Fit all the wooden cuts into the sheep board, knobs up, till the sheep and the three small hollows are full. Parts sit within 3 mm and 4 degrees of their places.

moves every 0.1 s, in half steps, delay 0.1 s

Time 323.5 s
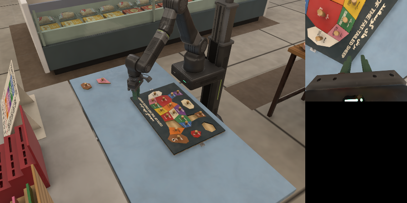C540 R470721528500600500466500406028e525599568

R425498581500486500500
R425498581501484501500
R425500581501484501500
R426500578501484501500
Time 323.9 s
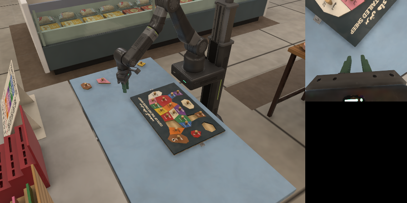C540 R453721546500600500477500403028e515601576

R426498578500484500500
R424498580500484500500
R425500581501484501500
R427498580501484501500
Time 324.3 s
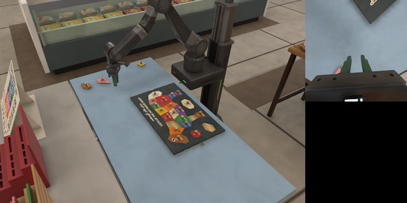C540 R436721563501600500489500401028e505605584

R427498580500484500500
R427500577500486500500
R434508570501486501500
R447514558501488501500
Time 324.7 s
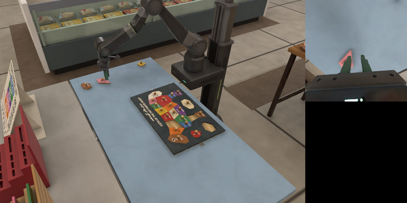C540 R420721580501600500501500400028e495611591

R465520539500492503500
R481522521
R494514508
R500504503500500500500
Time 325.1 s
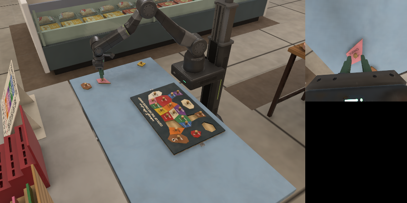C540 R413725587500600500506500400028e490615594

hold
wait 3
R501498499
R503498497
hold
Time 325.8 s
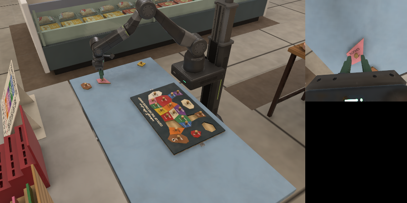C540 R413726587500600500506500400028e490615594

hold
hold
R501516501
R501532501
R501534501
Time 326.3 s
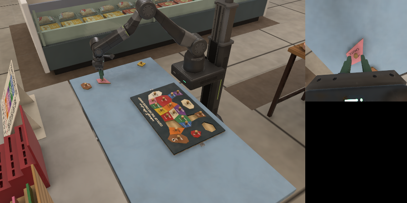C540 R413728587500600500506500400028e489617593

R501524501
R503512500
R503502500
hold
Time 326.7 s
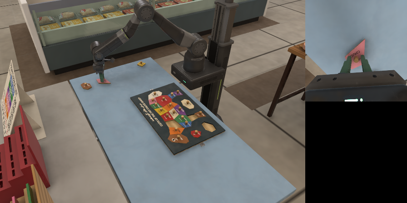C540 R413733587500600500506500400028e487619593

R500498500500500500472
hold
R503498500
hold
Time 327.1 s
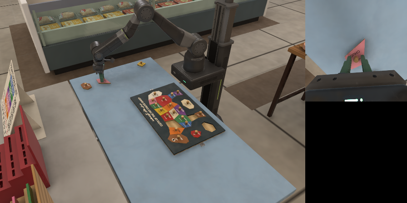C540 R413733587500600500506500400028e487619593

hold
hold
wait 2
R501476499
R506454495
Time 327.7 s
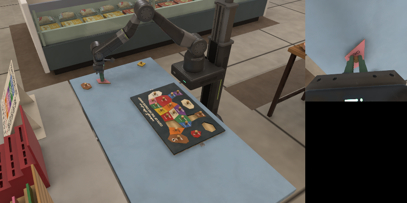C540 R413731587500600500506500400013e488618593

R526438478
R548438458
R565450438
R574468430
